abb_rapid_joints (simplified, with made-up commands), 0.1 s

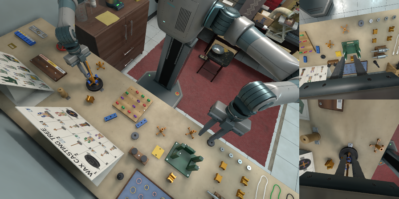R joints 75 50 -80 99 -91 80 137, 623 -262 934, 0 22 -97, -100 0 0, 21. L joints 98 70 -84 108 -93 89 -142, 604 454 1120, 26 0 -97, 0 100 0, 35. Torso joints 758. Base. Camera 906 287 1696, -44 -18 -88, -58 81 12
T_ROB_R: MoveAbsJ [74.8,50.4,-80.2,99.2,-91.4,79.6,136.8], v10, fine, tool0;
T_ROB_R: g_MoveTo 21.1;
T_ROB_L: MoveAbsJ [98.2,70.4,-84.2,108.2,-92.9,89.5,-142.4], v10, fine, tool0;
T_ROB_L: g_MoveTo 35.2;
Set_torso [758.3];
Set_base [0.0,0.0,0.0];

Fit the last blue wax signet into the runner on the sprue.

T_ROB_R: MoveAbsJ [74.6,50.4,-80.3,99.1,-91.6,79.3,137.2], v10, fine, tool0;
T_ROB_R: g_MoveTo 0.1;
Set_base [0.0,-0.1,0.0];
